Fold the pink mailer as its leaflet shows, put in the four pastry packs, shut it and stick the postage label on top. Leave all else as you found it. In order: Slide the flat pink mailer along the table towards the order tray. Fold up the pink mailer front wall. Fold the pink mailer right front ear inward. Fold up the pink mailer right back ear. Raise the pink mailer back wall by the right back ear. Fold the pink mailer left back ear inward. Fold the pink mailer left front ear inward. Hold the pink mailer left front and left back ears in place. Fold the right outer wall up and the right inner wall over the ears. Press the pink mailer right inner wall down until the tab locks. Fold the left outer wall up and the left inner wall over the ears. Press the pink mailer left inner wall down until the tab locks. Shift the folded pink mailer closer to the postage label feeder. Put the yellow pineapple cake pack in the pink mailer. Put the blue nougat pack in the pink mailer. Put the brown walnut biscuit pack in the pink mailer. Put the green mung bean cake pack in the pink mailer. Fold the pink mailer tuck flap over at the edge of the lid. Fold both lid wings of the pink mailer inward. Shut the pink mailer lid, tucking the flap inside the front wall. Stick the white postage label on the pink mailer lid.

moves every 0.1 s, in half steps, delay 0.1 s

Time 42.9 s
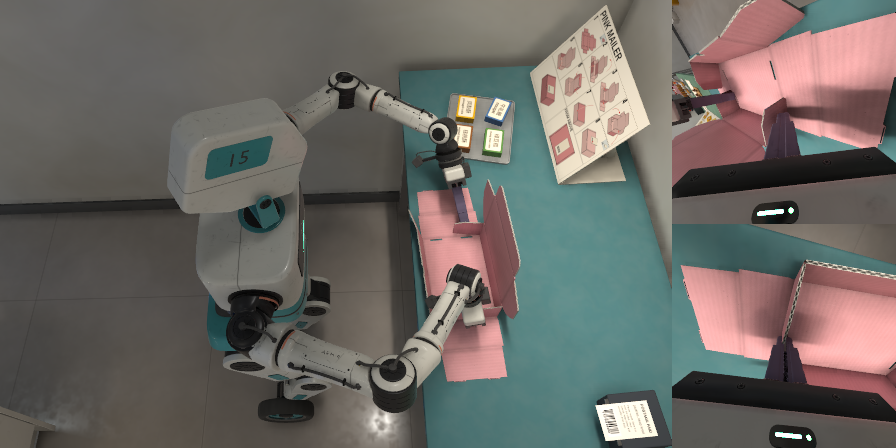C562 R572863371525597502492500600003e514777310 L570858430524569432504569572000e491811517

L531502431500502500500
L543502447
L542502463
L530502479
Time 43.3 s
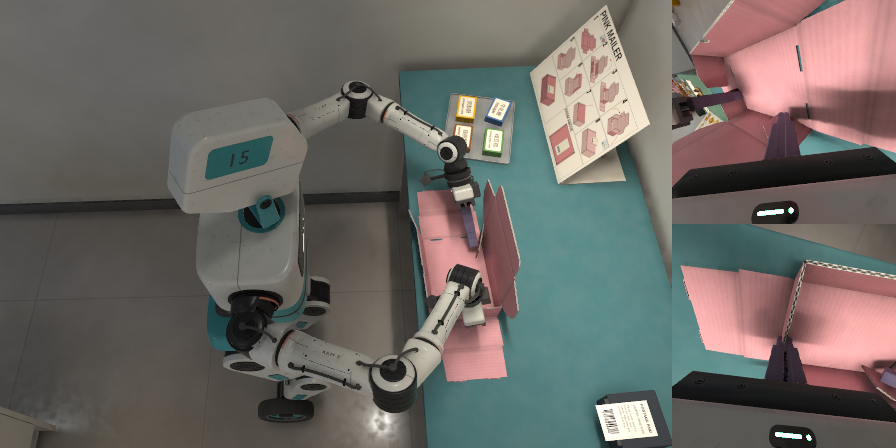C562 R572863371525597502492500600003e514777310 L576858418523569432505569572000e500812507

hold
hold
hold
L489502520
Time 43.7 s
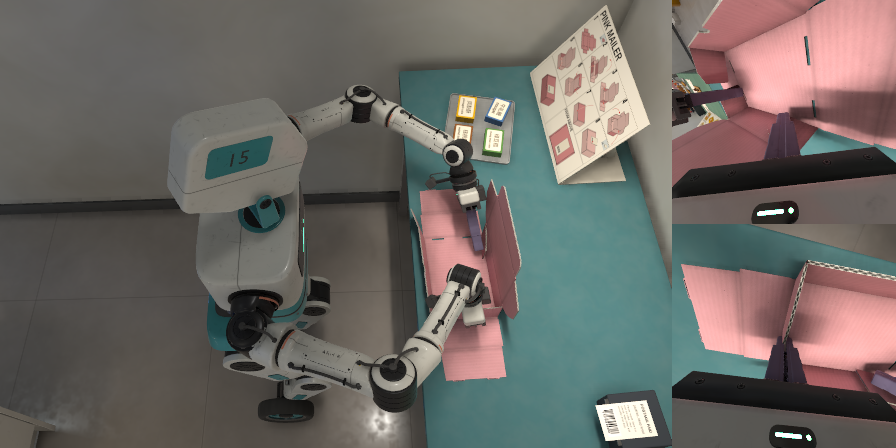C562 R572863372525597502493500600003e515777311 L578858417523569432505569572000e501812506

L468502541
L446500564
L434500580
L434502592e419482573
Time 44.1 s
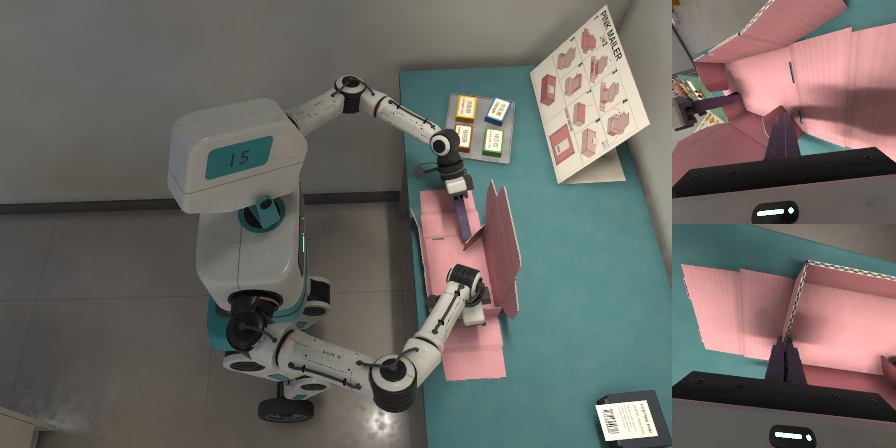C562 R572863372525597502493500600003e514777311 L567857430524569432505569572000e489811518

L439502596e419474564
L437502594e416476556
L428502586503502503500
L413506559514500502500
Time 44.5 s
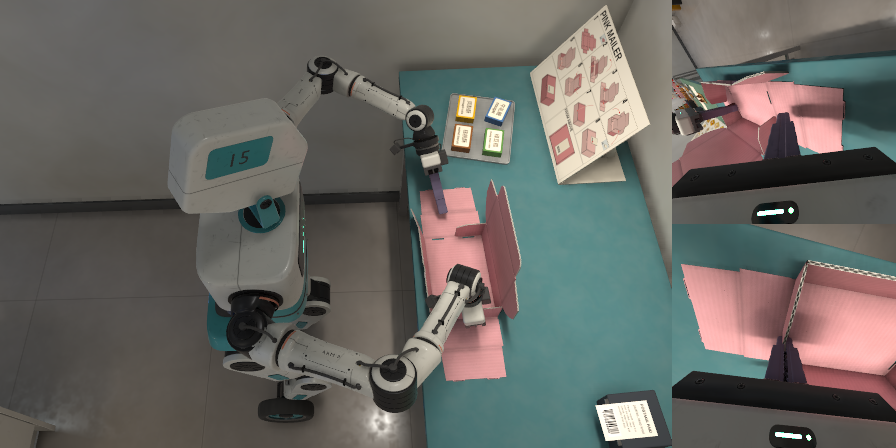C562 R572863372525597502493500600003e514778311 L552857450524570432505569573000e470805531

L399508527527498503500
L391510503534496504500
L399510486531496504500
L444510451519498504500
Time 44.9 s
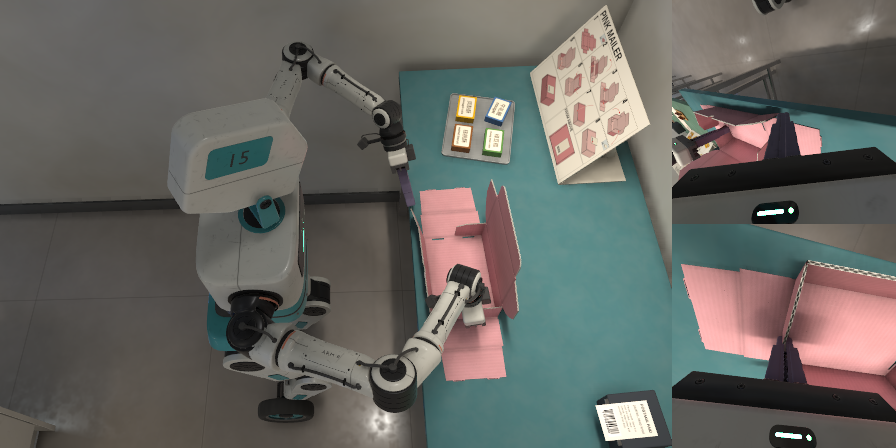C562 R572863372525597502493500600003e514778311 L529858452525583450501552586000e457798536

L498510425
L547508446
L579504483
L590496496e560512471
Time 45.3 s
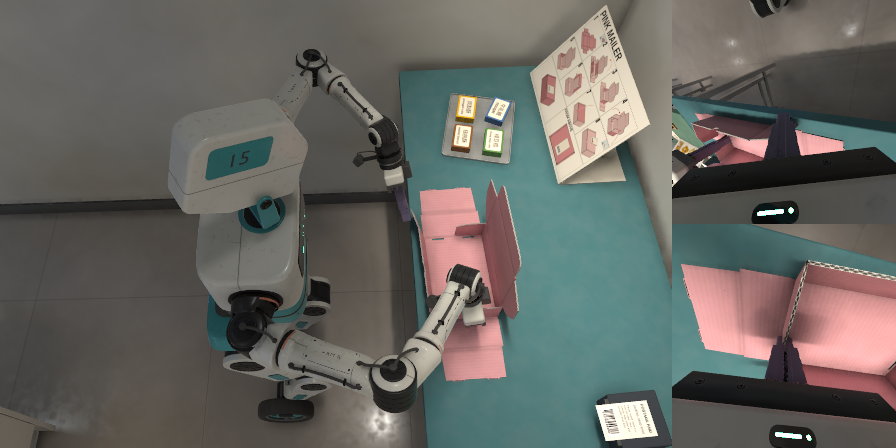C562 R572863372526597502493500600003e514777311 L536859442524584452501549587000e471804531

L589492489e564506466
L579488467
L566486446
L542490428501500499500
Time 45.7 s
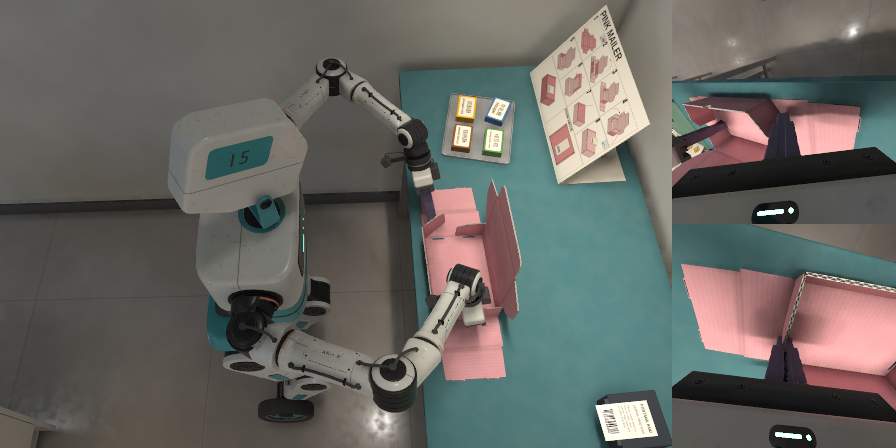C562 R572863372525597502493500600003e514778311 L552856435523584452501549587000e486806522

L517498420
L490500425
L471502437
L464502453
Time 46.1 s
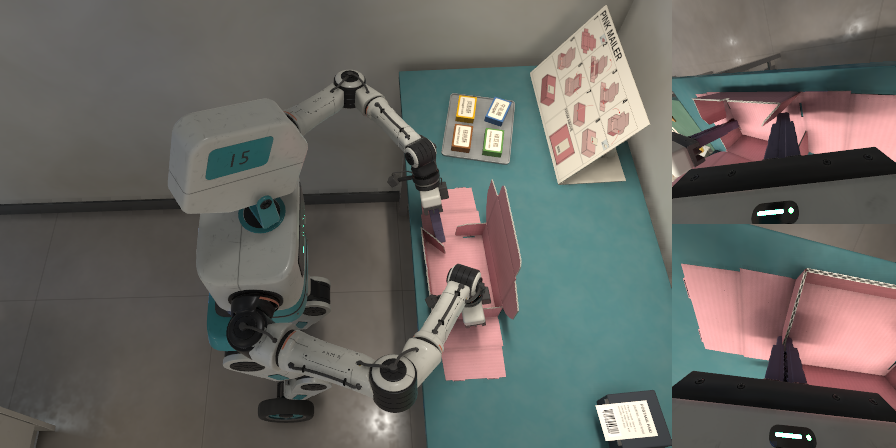C562 R572863372525597502493500600003e514778311 L551855420524585453501548587000e495807515

L468502467
L482504484
L496504499499500501510
L514498521499500501507
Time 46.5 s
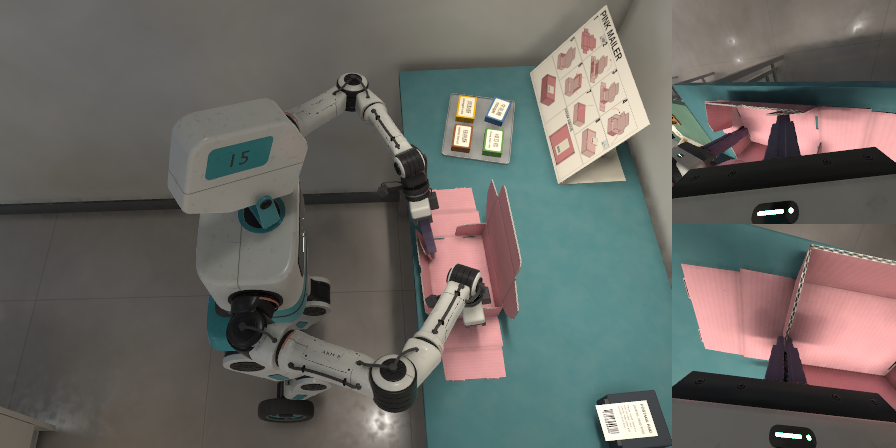C562 R572863372525597502493500600003e514778311 L546855416524585452501549587000e495808514

L527488541500500500522
L538476559503498497500e481476523
L542466566510496493538
L535460554520492481500
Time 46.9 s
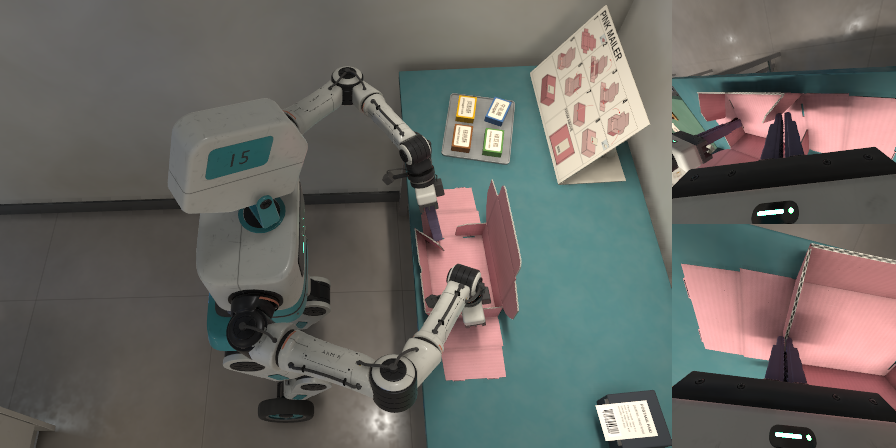C562 R572863372525597502493500600003e514777311 L554849429529585457501545590004e492804518

L524454533529490469540
L521454519533488465540
L523456510533486465540
L528470499533486465531
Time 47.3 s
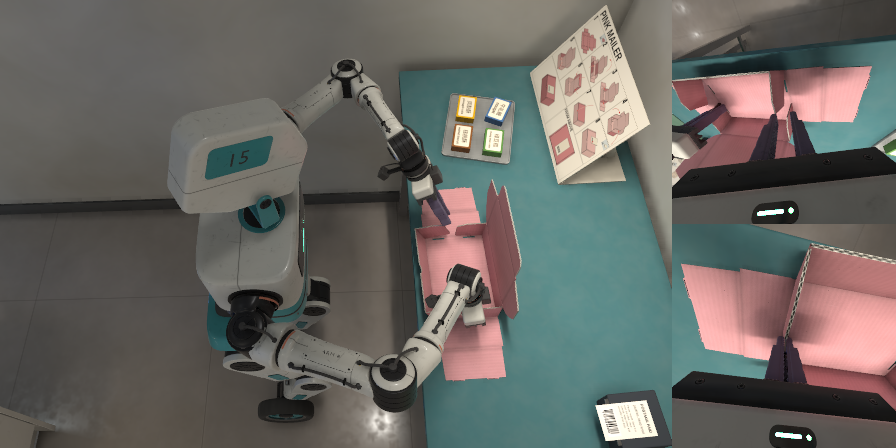C562 R572863372525597502493500600003e515777311 L557840433551583478502525597043e495798516

L534484490533486465507
L533502485531486466500
L532516483527488471494
L525546488516494482500e525518461
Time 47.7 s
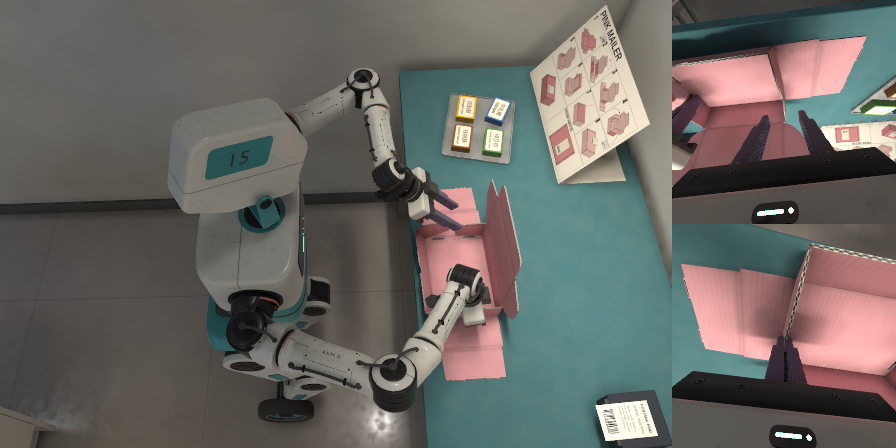C562 R572863372525597502493500600003e515777311 L563839430571570502495502600039e506798503

L517570494e506528484
L510570501e494534503
L504556504499500501470e493526505
L503534503
